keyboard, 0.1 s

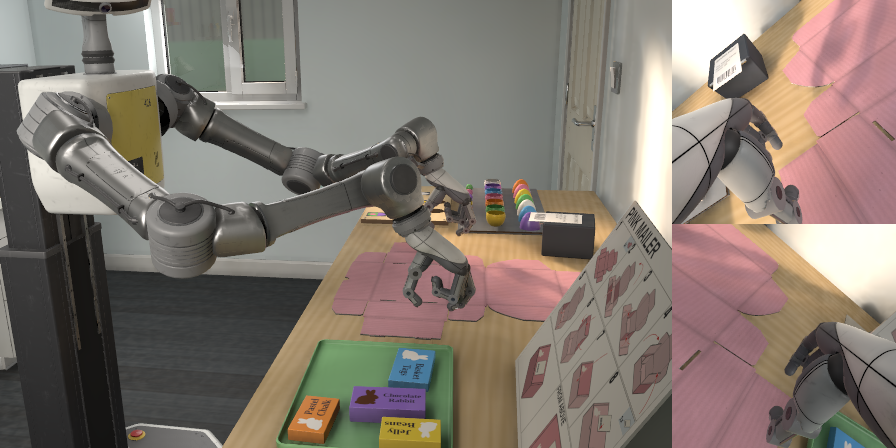R 157 463 1086, -17 98 4, 97 17 -19, 26, tips 14 20 126, 17 78 123, 7 47 80, -11 43 71. L 242 464 1528, -18 98 3, -97 -18 19, 32, tips 14 -17 124, 16 -82 124, 7 -47 80, -11 -44 71. Base. Camera 1347, -1 28 96, 100 3 0

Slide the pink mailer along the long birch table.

R> f5 z4 thumb 0 4 -3 middle 0 0 1 L> f6 x3 thumb -1 0 2 index 0 2 -1
